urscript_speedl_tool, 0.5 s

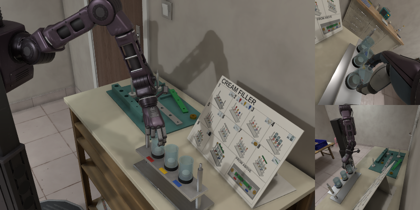R -5 700 932, 1 100 0, 35 0 -93, 47, tips 12 9 105, 20 69 105, 5 69 105, -9 35 51, -18 34 46. Base. Camera 862, 0 52 85, 100 1 0

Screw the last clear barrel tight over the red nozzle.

speedl(in_tool([-0.003, 0.000, -0.001, 0.01, 0.01, -1.76]), a=5)
rq_move(108)
set_thumb([0.000, 0.000, 0.000])
set_index([0.000, 0.000, 0.000])
set_middle([0.000, 0.000, 0.000])
set_ring([0.000, 0.000, 0.004])
set_little([0.000, 0.000, 0.002])
set_base([0.000, 0.000, 0.000])
